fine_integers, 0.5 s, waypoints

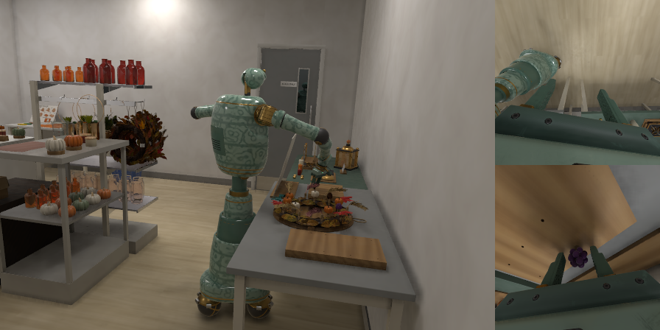R 448 -206 61, -7 25 -96, -96 -28 0, 47. L 195 500 324, 0 0 -100, 83 55 0, 80. Base. Camera -1072 -1949 683, 49 85 -22, 87 -49 4
44797,-20558,6128,-23716,17763,3182,4748,19548,50015,32403,14854,27666,-27,7994,0,0,0

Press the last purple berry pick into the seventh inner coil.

44785,-20614,6165,-23710,17774,3165,2292,19550,50013,32400,14855,27668,-29,7994,0,-2,0
